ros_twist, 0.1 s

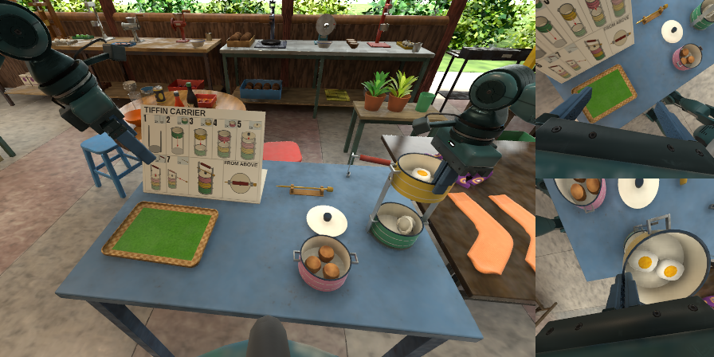R 481 -366 1057, 0 -1 -100, 100 -7 0, 4. L 502 255 1152, 23 -31 -92, -77 -64 1, 109. Base. Head 0 40. Camera 115 0 1388, 77 0 -64, 0 -100 0

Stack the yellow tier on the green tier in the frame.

right_twist: {linear: {x: 0.002, y: 0.001, z: -0.024}, angular: {x: 0.00, y: 0.05, z: 0.00}}
right_gripper: {position: 0.000}
left_twist: {linear: {x: 0.000, y: 0.000, z: 0.000}, angular: {x: 0.00, y: 0.00, z: 0.00}}
left_gripper: {position: 0.109}
cmd_vel: {linear: {x: 0.000, y: 0.000}, angular: {z: 0.00}}
head: {pan: 0.00, tilt: 0.00}
